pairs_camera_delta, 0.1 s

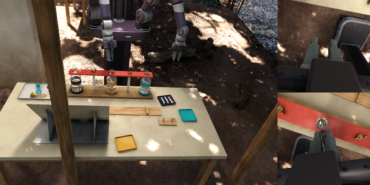R -195 -227 1524, 5 95 32, -82 22 -53, 11. L 283 -256 1695, -10 78 62, -99 -4 -11, 24. Base. Camera 1071, 10 -78 -62

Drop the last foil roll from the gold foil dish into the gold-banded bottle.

R: position x=+1 y=+5 z=-3 rotation rx=-11.8 ry=-4.2 rz=-5.8 grip=-2 | L: position x=+0 y=+1 z=+0 | base forward=+0 left=+0 turn_left=+0.0
